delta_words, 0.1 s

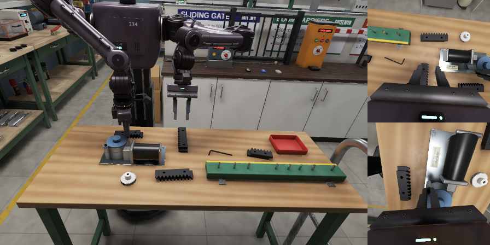R -204 505 699, 0 100 0, 23 0 -97, 8. L 10 420 698, 0 93 -38, -100 -1 -2, 35. Base. Camera 587, 2 54 84, 100 -5 0

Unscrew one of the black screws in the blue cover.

R right 0 ccw 28 close 8 L right 0 tipaway 0 B500500500
